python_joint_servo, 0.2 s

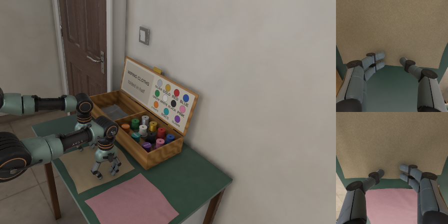R joints 37 -13 47 -10 -85 11, 594 -108 23, 0 0 -100, 100 -4 0, 33, tips 0 -26 145, 12 24 146, -12 24 147. L joints 41 -14 41 -11 -82 8, 602 95 23, 1 0 -100, -100 4 -1, 33, tips 0 26 145, 12 -24 146, -12 -24 146. Torso joints 776. Base. Camera 269 -715 736, 63 60 -50, 74 -67 13
right.servo_j([0.649, -0.234, 0.823, -0.183, -1.478, 0.199])
right.gripper.move(0.033)
right.move_thumb(0.000, -0.026, 0.145)
right.move_index(0.012, 0.024, 0.146)
right.move_middle(-0.012, 0.024, 0.147)
left.servo_j([0.708, -0.249, 0.716, -0.191, -1.431, 0.147])
left.gripper.move(0.033)
left.move_thumb(0.000, 0.026, 0.145)
left.move_index(0.012, -0.024, 0.146)
left.move_middle(-0.012, -0.024, 0.146)
torso.move(0.776)
base.move(0.000, 0.000, 0.000)

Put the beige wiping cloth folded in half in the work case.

right.servo_j([0.655, -0.231, 0.798, -0.180, -1.458, 0.202])
right.move_thumb(0.000, -0.025, 0.145)
left.servo_j([0.721, -0.246, 0.678, -0.187, -1.406, 0.152])
left.move_thumb(0.000, 0.025, 0.145)
left.move_index(0.012, -0.025, 0.146)
left.move_middle(-0.012, -0.025, 0.146)
